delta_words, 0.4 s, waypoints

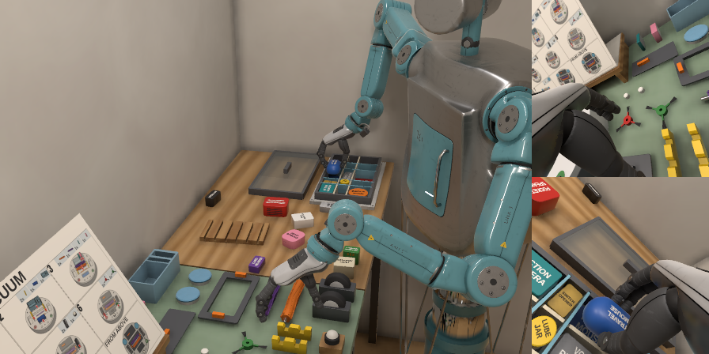R 195 821 1817, 0 100 0, -96 0 29, 36, tips 15 20 124, 24 71 125, 6 72 125. L 26 762 992, 0 100 0, 98 0 21, 96, tips 15 12 123, 21 -106 124, 4 -106 125. Base. Camera 1668, -1 43 90, 100 3 0

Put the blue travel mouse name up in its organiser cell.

R left 1 down 16 away 2 tipaway 0 close 15t501509499i499495499m500496499 L right 0 B500500500
